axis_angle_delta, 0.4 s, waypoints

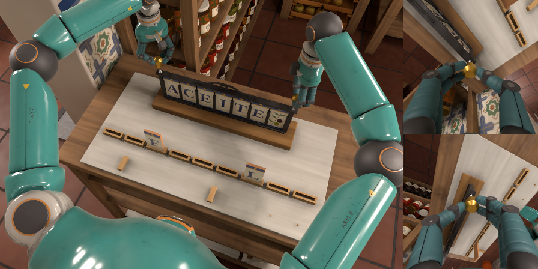R 612 -176 226, 0 0 -100, -90 -43 0, 17, tips 0 -18 145, 12 16 146, -12 18 146. L 607 249 226, 0 0 -100, -72 69 0, 17, tips 0 17 145, 12 -17 146, -12 -18 146. Base. Camera 27 -136 941, 46 20 -86, 36 -93 -2

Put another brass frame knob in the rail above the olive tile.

right position: 0.0 0.0 -1.6; rotation: 0.00 0.00 1.00 3.5; gripper: 0.3; thumb: 0.0 2.3 -1.1; index: 0.0 -1.8 -0.7; middle: 0.0 -2.0 -0.8
left position: 0.0 0.1 -1.6; rotation: -0.01 0.01 1.00 2.5; gripper: 0.3; thumb: 0.0 -2.2 -1.1; index: 0.0 1.9 -0.8; middle: 0.0 2.1 -0.9
base: 0.0 0.0 0.0
